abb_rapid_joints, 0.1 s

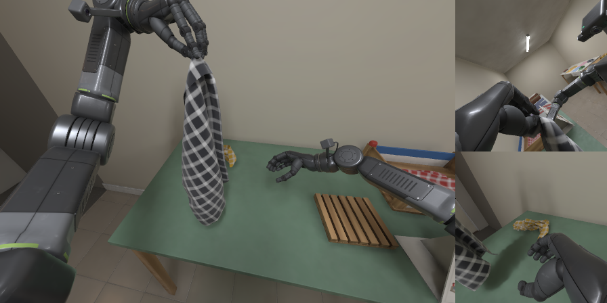R joints 77 42 -86 83 127 -39 7, 526 -60 208, -34 69 -64, 90 44 0, 50, tips 15 14 124, 21 79 126, 4 79 125, -12 80 121, -28 81 109. L joints 91 29 -28 59 134 -102 -41, 441 160 585, -17 -66 -73, 19 70 -68, 0, tips 16 -42 124, 22 -51 126, 3 -46 125, -12 -47 121, -27 -48 109. Torso joints 391. Base. Head 12 38. Camera 78 18 636, 77 16 -62, 21 -98 0
T_ROB_R: MoveAbsJ [76.7,42.4,-85.5,82.8,126.7,-38.7,7.2], vmax, fine, tool0;
T_ROB_R: g_MoveTo 49.7;
T_ROB_R: Set_thumb [15.2,14.5,124.0];
T_ROB_R: Set_index [21.5,79.3,125.6];
T_ROB_R: Set_middle [3.6,78.9,125.4];
T_ROB_R: Set_ring [-12.3,79.6,121.3];
T_ROB_R: Set_little [-27.6,81.4,109.1];
T_ROB_L: MoveAbsJ [90.8,29.1,-27.5,58.8,133.8,-101.6,-40.9], vmax, fine, tool0;
T_ROB_L: g_MoveTo 0.0;
T_ROB_L: Set_thumb [15.6,-41.8,123.6];
T_ROB_L: Set_index [22.3,-51.2,125.9];
T_ROB_L: Set_middle [3.4,-45.6,125.4];
T_ROB_L: Set_ring [-12.3,-47.2,121.5];
T_ROB_L: Set_little [-27.1,-48.4,109.1];
Set_torso [391.5];
Set_base [0.0,0.0,0.0];
Set_head [11.9,38.1];

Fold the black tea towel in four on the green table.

T_ROB_R: MoveAbsJ [75.8,41.1,-84.4,80.4,127.5,-40.2,4.6], vmax, fine, tool0;
T_ROB_R: g_MoveTo 49.6;
T_ROB_R: Set_thumb [15.5,14.9,124.0];
T_ROB_R: Set_index [21.4,78.7,125.6];
T_ROB_R: Set_middle [3.7,79.0,125.4];
T_ROB_R: Set_ring [-12.3,79.8,121.3];
T_ROB_R: Set_little [-27.5,81.5,109.1];
T_ROB_L: MoveAbsJ [89.9,27.8,-27.6,57.1,134.7,-104.7,-42.8], vmax, fine, tool0;
T_ROB_L: g_MoveTo 0.5;
T_ROB_L: Set_thumb [16.2,-53.4,119.3];
T_ROB_L: Set_index [20.2,-39.0,121.2];
T_ROB_L: Set_middle [4.1,-42.4,123.5];
T_ROB_L: Set_ring [-12.3,-47.6,121.5];
T_ROB_L: Set_little [-27.5,-49.2,109.1];
Set_base [-0.1,0.1,0.0];
